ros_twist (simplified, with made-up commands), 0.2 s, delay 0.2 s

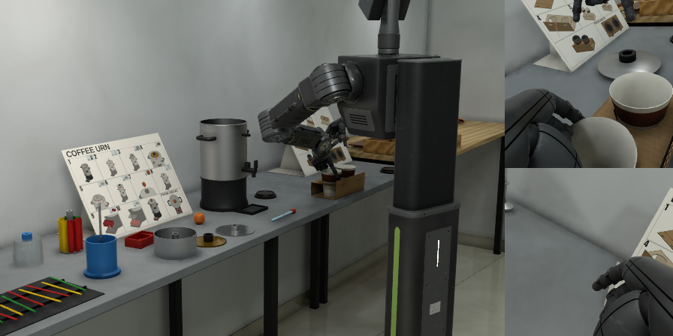R 622 -325 169, -10 30 -95, 95 31 0, 60, tips 12 -11 103, 13 89 103, 6 36 62, -8 33 55, -18 33 50. L 493 -195 89, -13 -48 -87, -95 30 -2, 51, tips 13 3 105, 12 -84 105, 5 -38 53, -9 -36 47, -18 -35 43. Base. Camera -1426 1597 641, 79 -58 -20, -60 -80 0

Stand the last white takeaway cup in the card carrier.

right_twist: {linear: {x: 0.000, y: 0.000, z: 0.000}, angular: {x: 0.00, y: 0.00, z: 0.00}}
right_gripper: {position: 0.060}
right_thumb: {thumb_x: 0.000, thumb_y: 0.000, thumb_z: 0.000}
right_index: {index_x: 0.000, index_y: 0.000, index_z: 0.000}
right_middle: {middle_x: 0.000, middle_y: 0.000, middle_z: 0.000}
right_ring: {ring_x: 0.000, ring_y: 0.000, ring_z: 0.000}
right_little: {little_x: 0.000, little_y: 0.000, little_z: 0.000}
left_twist: {linear: {x: 0.000, y: 0.000, z: 0.000}, angular: {x: 0.00, y: 0.00, z: 0.00}}
left_gripper: {position: 0.061}
left_thumb: {thumb_x: 0.000, thumb_y: 0.006, thumb_z: 0.000}
left_index: {index_x: 0.000, index_y: 0.000, index_z: 0.000}
left_middle: {middle_x: 0.000, middle_y: 0.006, middle_z: 0.021}
left_ring: {ring_x: 0.000, ring_y: -0.002, ring_z: 0.008}
left_little: {little_x: -0.003, little_y: 0.001, little_z: 0.013}
cmd_vel: {linear: {x: 0.000, y: 0.000}, angular: {z: 0.00}}
